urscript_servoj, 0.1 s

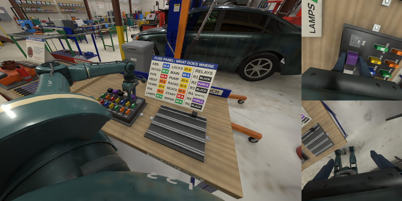R joints 153 35 -120 87 -42 105 -135, 393 -200 440, 0 0 -100, 0 -100 0, 110. L joints 82 83 -90 91 88 -82 -64, 403 516 69, 0 1 -100, -95 -32 0, 37. Torso joints 351. Base. Head 43 40. Camera 91 58 489, 56 52 -64, 68 -73 0
servoj([2.6690, 0.6071, -2.0933, 1.5137, -0.7339, 1.8275, -2.3635]) # right
rq_move(0) # right
servoj([1.4335, 1.4510, -1.5723, 1.5864, 1.5428, -1.4366, -1.1088]) # left
rq_move(170) # left
set_torso([0.351])
set_base([0.000, 0.000, 0.0000])
set_head([0.7510, 0.6976])

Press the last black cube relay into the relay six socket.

servoj([1.4439, 1.4539, -1.5617, 1.5929, 1.5441, -1.4577, -1.1059]) # left
set_base([0.000, 0.000, 0.0001])
set_head([0.7485, 0.6966])
